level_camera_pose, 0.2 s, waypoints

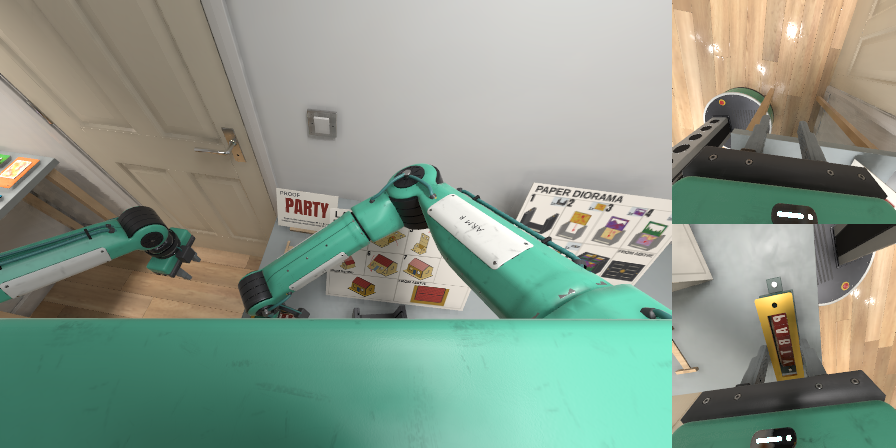R -158 738 164, 0 100 1, -18 1 -98, 45. L -398 669 274, 0 100 -1, 18 1 98, 42. Base. Head 0 58. Camera 812, 0 85 53, 100 0 0
R461685291500600501482501402045 L400667319500600499518501598042 B500500500 E500500

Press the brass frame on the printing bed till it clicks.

R461688291500600501482501402036 L401667319
